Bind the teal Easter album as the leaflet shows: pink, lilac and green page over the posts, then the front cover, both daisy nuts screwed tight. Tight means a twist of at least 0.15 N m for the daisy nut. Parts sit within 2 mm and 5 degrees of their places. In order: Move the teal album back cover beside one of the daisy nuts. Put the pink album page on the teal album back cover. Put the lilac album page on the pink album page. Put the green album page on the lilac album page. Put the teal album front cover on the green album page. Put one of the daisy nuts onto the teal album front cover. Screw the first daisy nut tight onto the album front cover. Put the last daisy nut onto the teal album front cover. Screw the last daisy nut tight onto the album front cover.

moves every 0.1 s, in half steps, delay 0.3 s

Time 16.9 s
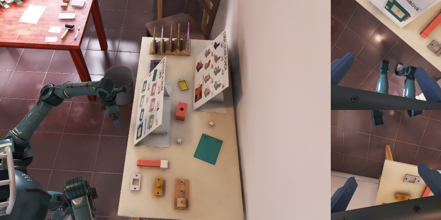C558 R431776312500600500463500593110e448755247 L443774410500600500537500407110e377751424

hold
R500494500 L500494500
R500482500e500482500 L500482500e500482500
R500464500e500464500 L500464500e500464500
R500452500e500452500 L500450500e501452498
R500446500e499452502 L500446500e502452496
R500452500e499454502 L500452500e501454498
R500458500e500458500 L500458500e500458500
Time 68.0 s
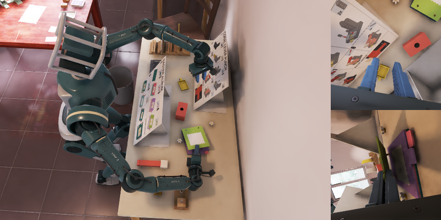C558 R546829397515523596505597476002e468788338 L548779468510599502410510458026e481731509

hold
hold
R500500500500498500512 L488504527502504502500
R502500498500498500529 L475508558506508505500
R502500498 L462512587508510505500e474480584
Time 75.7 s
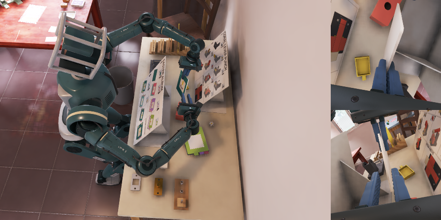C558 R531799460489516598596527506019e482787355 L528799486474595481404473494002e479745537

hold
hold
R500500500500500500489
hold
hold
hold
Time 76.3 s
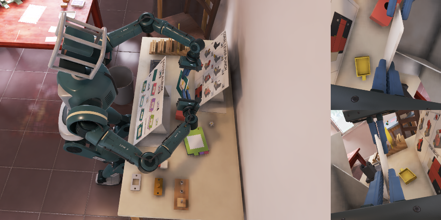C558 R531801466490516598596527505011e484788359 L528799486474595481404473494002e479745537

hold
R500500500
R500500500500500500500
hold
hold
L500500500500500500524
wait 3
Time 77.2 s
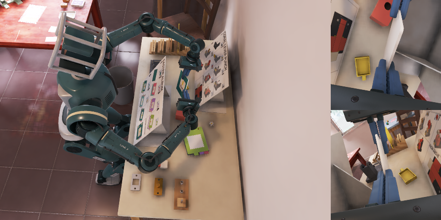C558 R530801466490516598596527505002e484788359 L528799486474595481404473494002e479745537

hold
hold
R501498492500502504500 L504488500500498498500
R504496478501504512500 L512466501502496496500
R508492461500506522500 L525454492507490491500
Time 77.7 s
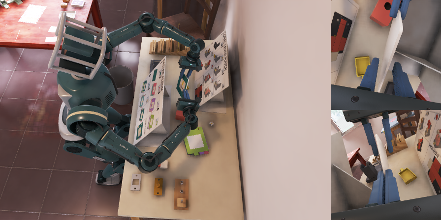C558 R530801466490516598596527505002e484788359 L528799486474595481404473494026e479745537

R511488445499510530500 L536460475513482485500
R516484433499512536500 L544466462516478479500e506464452
R519484425499512538500 L544468456518476478500
R519488423499510536500 L546466454516474475500
R521494420501510536500e476480460 L548464452516474475500
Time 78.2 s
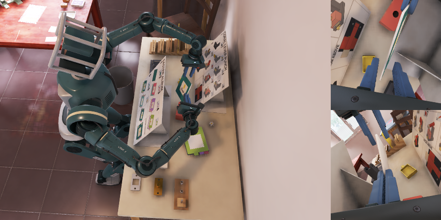C558 R532799457494515599590544499002e481786353 L534791483484598485403481484026e479741533

R524502416501512536500 L546462454516478479500
R524508412499512536500 L540466459514482483500
R524518410499510536500 L529478472509486487500
R526526408499512536500 L513490487
R527534406499512536500
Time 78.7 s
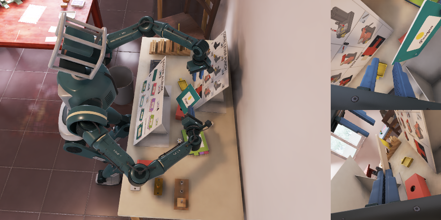C558 R537797433500513599567573490002e473781341 L547781470507600500408506461026e481733513

R525542406499512536500
R524552408499512536500
R524560414497512536500
R523566422497514536500
R520570434495514536500
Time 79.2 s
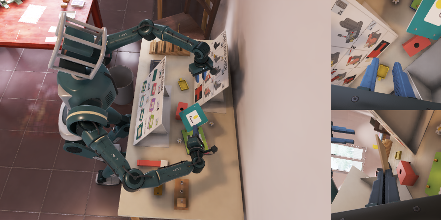C558 R543807408506514599539591484002e469782337 L548779468510599501410510458026e481733510

R514566451495514532500e507510511
R509554469494512526500
R505534484495508516500
R502516496497504508500
hold
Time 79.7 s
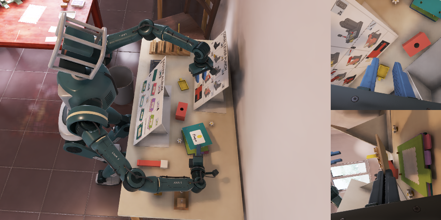C558 R547822393513519597510597479002e470785339 L548779468510599501410510458026e481733510

R500500500
hold
R498500504
R493504509
R489506513500502498500
R489506513
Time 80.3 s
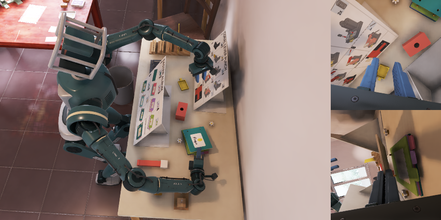C558 R547826392514522597504597477002e470786339 L548779468510599501410510458026e481733510

R491506511
R495506506
R498508502
R500508500
R500510500
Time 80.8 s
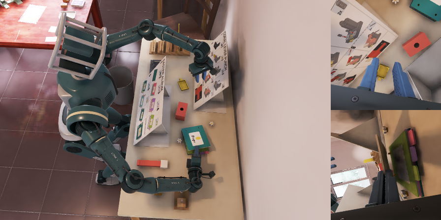C558 R545827395515522596505597477002e468786337 L548779468510599501410510458026e481733510

R500510500
R500508500
R500504500
hold
hold
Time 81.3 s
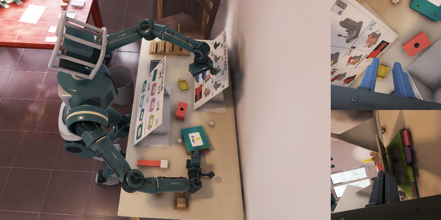C558 R545830395515522596505597477002e468787338 L548779468510599501410510458026e481733510

R500500500500500500512
R500500498
hold
hold
hold
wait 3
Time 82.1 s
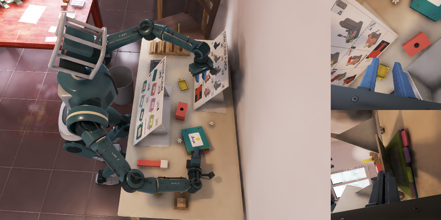C558 R545830395515522596505597477008e468787338 L548779468510599501410510458026e481733510

R500500498500500500514
R500500496
R503500494500500500516
R503500490
R505498484
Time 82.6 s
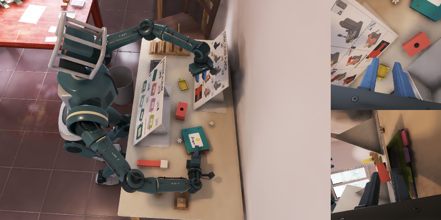C558 R545830394515522596505597477027e468787338 L548779468510599501410510458026e481733510

R510498475
R515498467
R517494465
R517476471
R518450484498500500500
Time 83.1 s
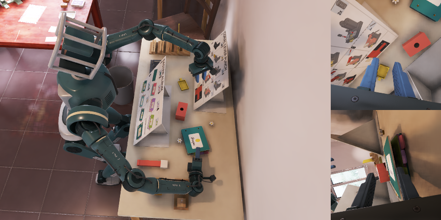C558 R547830390515522596505597477039e469788339 L548779468510599501410510458026e481733510

R516436495492500501500
R512442505486502505500
R505462509486504505500
R499484506
hold
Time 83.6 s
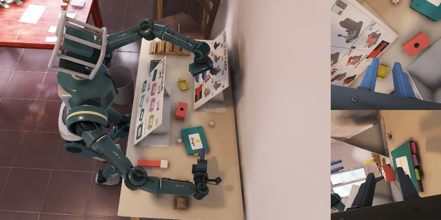C558 R551818385515527595503596472039e471781339 L548779468510599501410510458026e481733510

hold
hold
R500494500e502490500 L500496500
R500482500e504476502 L500482500e498480498
R502464500e502464500 L500466500e498464498
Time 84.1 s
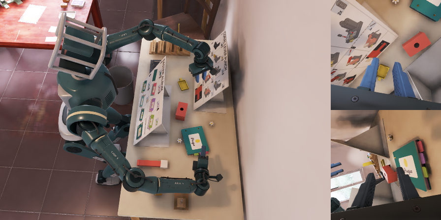C558 R551816386516530594502595469039e470779337 L548779468510599501410510458026e481733510

R500454500e500458500 L500454500e498456498
R500454500e500456500 L500454500e500456498
R500462500e500460502 L500462500e502458502
R500478500500500502500e502474502 L500478500e502474502
L500494500
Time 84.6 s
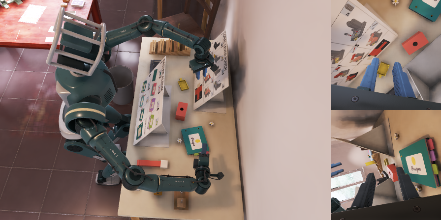C558 R551807386516530594502595469039e470770337 L548770468510599501410510458026e481724509

hold
hold
hold
hold
B500499496
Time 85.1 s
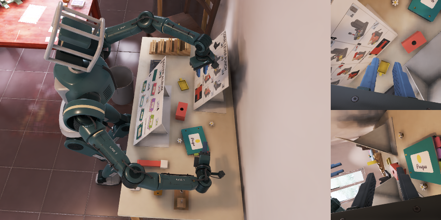C558 R551804386516530594501595469039e471767337 L548768468510599501410510458026e481721510

B499498487
B498496474
B497493460
B497491448
B496490438
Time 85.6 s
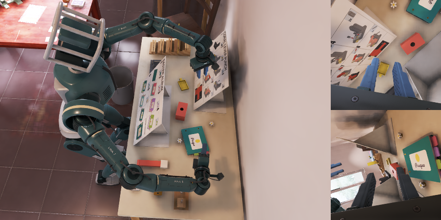C558 R549804380519531593500595469039e466767334 L549768462510599501408510462026e483721506

B495489431
R498500500 B495488426
B495487422
B494487421
B494488424
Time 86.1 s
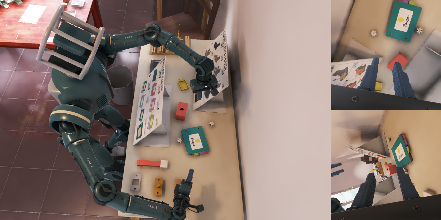C558 R530804347538530588494595470039e444767320 L547768428510599499402510481026e490721487

B495489429
B496489435
B496490443
B497492454
B498495466
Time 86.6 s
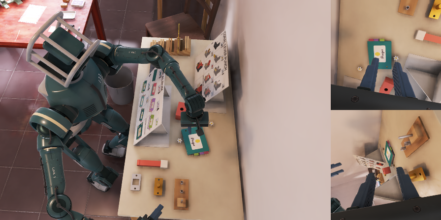C558 R492804307562530573485595473039e397767306 L531768379509599496401510510026e494721449

B499497480
hold
hold
hold
hold
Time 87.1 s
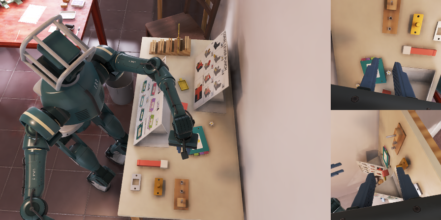C558 R475804295569530565482595475039e381767305 L522768363509599495403510521026e493721437

hold
L506522513501490502509
L512548528501480502512
L519570542499472503500
L520580548500466504500
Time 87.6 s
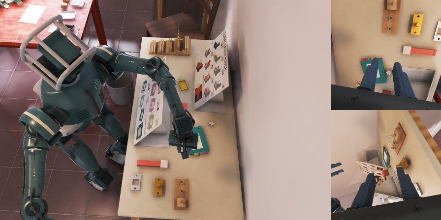C558 R475804295569530566482595475039e381767304 L522768363509599495403510520027e493721437

L520586548500462504500e528522542
L519584547500460504500e523520537
L517578546499462503500e521518534
L514574545499462503500
L510570543499462503500
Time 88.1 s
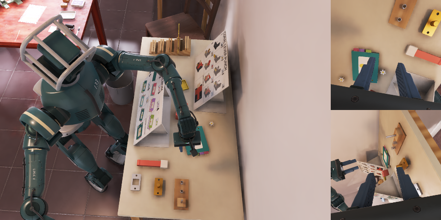C558 R475804295569530566482595475039e381767304 L528790375507600498401506487038e502727448

L507566542499462503500
L505560542499462503500
L501554539499462503500
L497548537499462503500e507508524
L493544537501462502500
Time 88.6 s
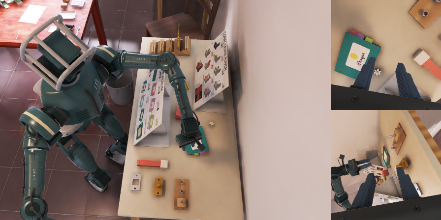C558 R475804295569530566482595475039e381767304 L530806386505600499410504458038e506732455

L490540537501462502500e509516530
L487536536499462503500e510520536
L486532534499462503500e508516532
L486526530498462501500e504504526
L483524527498462501500e504506526
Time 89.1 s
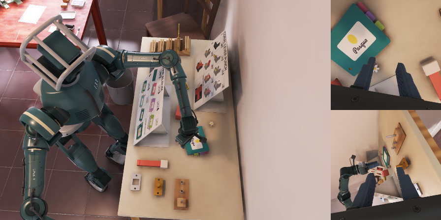C558 R475804295569530566482595475039e381767304 L529819397503600501432502427038e509736464

L483522527501462502500e505516527
L483518522499462503500e504514526
L485516518498462501500e503508520
L488514515498462501500
L490514513500462500500
